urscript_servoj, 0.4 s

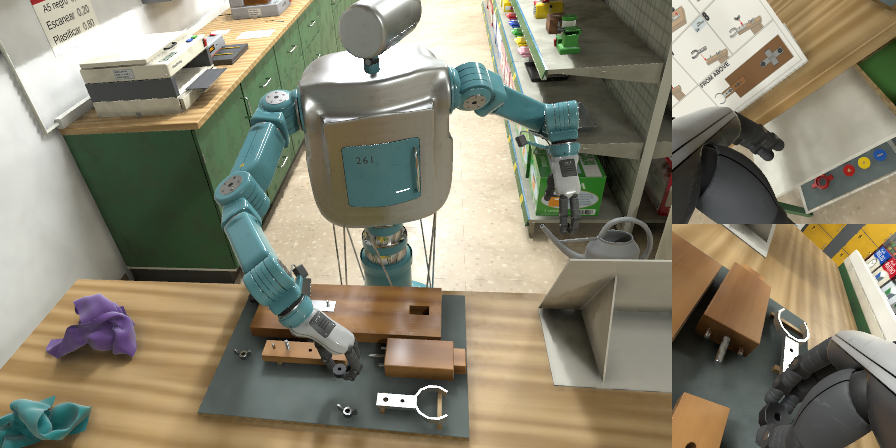R joints 86 21 -69 44 93 -62 -42, 684 -153 59, 0 0 -100, 54 84 0, 18, tips 15 29 124, 24 61 126, 7 64 125. L joints -19 50 41 144 60 -93 22, 330 388 82, -13 -1 -99, -99 0 13, 96, tips 15 12 123, 21 -106 124, 4 -106 125. Torso joints 245. Base. Camera 1286 -91 812, -81 -4 -58, 5 99 -13
servoj([1.4996, 0.3627, -1.2044, 0.7732, 1.6253, -1.0780, -0.7375]) # right
rq_move(206) # right
set_thumb([0.015, 0.029, 0.124]) # right
set_index([0.024, 0.061, 0.126]) # right
set_middle([0.007, 0.064, 0.125]) # right
servoj([-0.3235, 0.8806, 0.7239, 2.5108, 1.0543, -1.6161, 0.3854]) # left
rq_move(0) # left
set_thumb([0.015, 0.012, 0.123]) # left
set_index([0.021, -0.106, 0.124]) # left
set_middle([0.004, -0.106, 0.125]) # left
set_torso([0.245])
set_base([0.000, 0.000, 0.0000])

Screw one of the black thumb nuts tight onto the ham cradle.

servoj([1.4376, 0.6604, -1.1970, 1.3504, 1.6766, -1.1647, -0.6740]) # right
rq_move(246) # right
set_thumb([0.016, 0.046, 0.119]) # right
set_index([0.023, 0.053, 0.123]) # right
set_middle([0.006, 0.055, 0.122]) # right
servoj([-0.3243, 0.8798, 0.7206, 2.5102, 1.0508, -1.6144, 0.3851]) # left
set_torso([0.246])
